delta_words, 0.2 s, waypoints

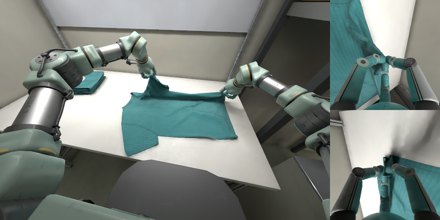R 393 424 579, 10 85 51, -55 48 -69, 1, tips 0 -10 143, 7 3 142, -8 3 142. L -94 323 640, 11 83 55, -34 -49 80, 0, tips 0 7 143, 6 -1 142, -4 -2 141. Base. Camera 499, 0 70 72, 100 0 0

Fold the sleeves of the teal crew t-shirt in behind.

R right 3 up 7 away 16 tipaway 5 cw 2 open 21t500522486i472485476m526486478 L right 5 up 23 away 39 tipaway 10 cw 5 tipleft 2 open 28t500478484i472514474m526514476 B500500500
